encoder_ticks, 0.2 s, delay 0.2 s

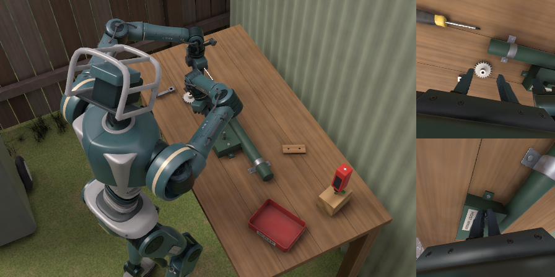R joints 95 -10 -121 69 -82 80 -27, 464 27 60, 7 -32 -94, 97 22 0, 10. L joints 100 30 -111 75 -78 77 -160, 556 186 132, 0 0 -100, -37 -93 0, 52. Torso joints 442. Base. Camera -491 -907 1678, 43 43 -80, 68 -73 -3
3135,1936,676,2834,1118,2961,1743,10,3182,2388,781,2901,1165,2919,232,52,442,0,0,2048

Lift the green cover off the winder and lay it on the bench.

3135,1937,677,2835,1118,2961,1743,20,3182,2388,781,2901,1166,2919,232,52,442,0,0,2048
